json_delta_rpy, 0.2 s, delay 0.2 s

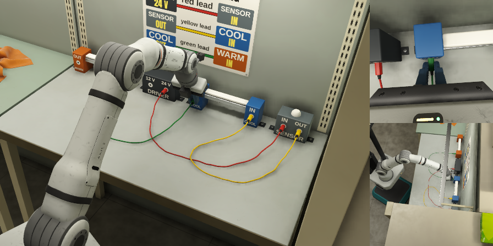R 713 297 56, 39 17 -90, 42 -91 1, 12. Camera -120 -626 917, 52 60 -61, 78 -63 4

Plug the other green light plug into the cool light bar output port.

{"arm": {"grip": 0.29}}
